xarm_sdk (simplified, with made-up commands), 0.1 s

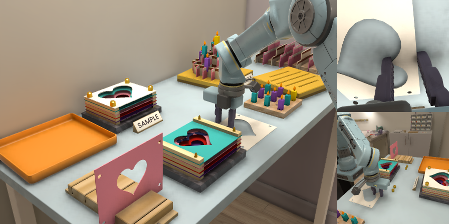R 568 -312 812, 0 0 -100, 100 -2 0, 29. Base. Camera 114 467 1264, 59 -69 -42, -76 -65 -2
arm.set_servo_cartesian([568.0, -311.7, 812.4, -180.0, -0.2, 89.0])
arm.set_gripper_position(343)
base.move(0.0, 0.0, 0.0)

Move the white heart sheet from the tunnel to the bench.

arm.set_servo_cartesian([567.1, -311.3, 812.4, -179.9, -0.2, 89.0])
arm.set_gripper_position(464)
